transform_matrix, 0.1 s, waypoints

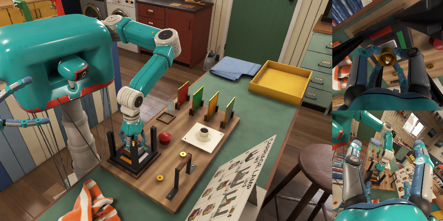R 416 -215 1273, -4 100 -7, 97 2 -26, 126, tips 0 -73 123, 72 0 123, 0 72 123, -72 0 123. L 445 60 966, -1 -1 -100, -56 83 0, 38, tips 0 25 123, 26 0 123, 0 -26 123, -25 0 123. Camera 1014 -299 1628, -59 54 -60, 67 74 2
right matrix: 0.259 0.965 -0.040 0.416 0.078 0.021 0.997 -0.215 0.963 -0.261 -0.070 1.273; gripper: 0.126; thumb: 0.000 -0.073 0.123; index: 0.072 0.000 0.123; middle: 0.000 0.072 0.123; ring: -0.072 0.000 0.123
left matrix: -0.826 -0.564 -0.014 0.445 -0.564 0.826 -0.012 0.060 0.018 -0.002 -1.000 0.966; gripper: 0.038; thumb: 0.000 0.025 0.123; index: 0.026 0.000 0.123; middle: 0.000 -0.026 0.123; ring: -0.025 0.000 0.123

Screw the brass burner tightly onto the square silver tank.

right matrix: 0.260 0.965 -0.041 0.417 0.078 0.021 0.997 -0.216 0.963 -0.262 -0.070 1.273
left matrix: -0.519 -0.855 -0.016 0.444 -0.855 0.519 -0.011 0.060 0.018 0.008 -1.000 0.966; gripper: 0.045; thumb: 0.000 0.029 0.123; index: 0.028 0.000 0.123; middle: 0.000 -0.028 0.123; ring: -0.027 0.000 0.123
